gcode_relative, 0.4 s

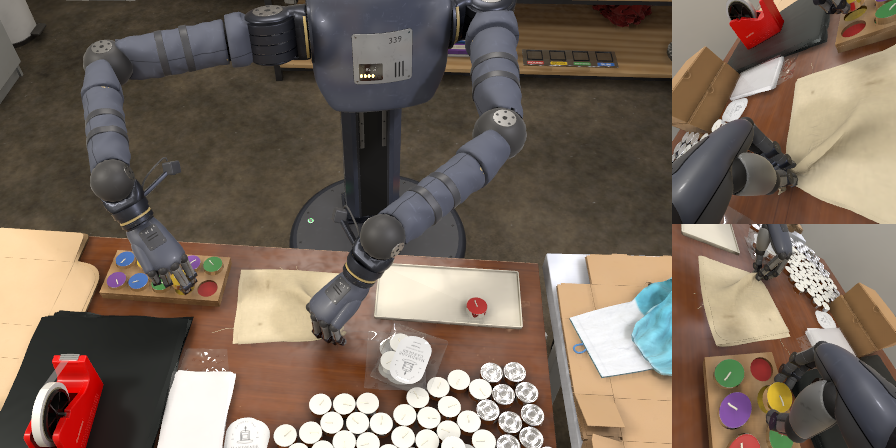R 501 -438 51, -1 2 -100, 82 58 0, 32, tips 15 21 124, 24 68 126, 7 68 125, -10 42 60, -21 41 54. L 625 -167 17, 0 0 -100, -47 88 0, 0, tips 15 -38 126, 21 -52 126, 4 -51 127, -13 -47 122, -28 -49 109. Base. Camera 1263 -165 1032, -66 2 -76, 10 99 -5

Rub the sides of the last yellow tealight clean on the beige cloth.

T1 G91 G1 X0.3 Y0.4 Z0.5 A0.0 B0.0 C0.0 S16.7
T1 M100 (thumb) 0.3 3.4 -0.1
T1 M100 (index) 0.6 -1.1 -0.1
T1 M100 (ring) -0.5 0.0 -1.0
T1 M100 (little) -0.5 0.0 -0.1
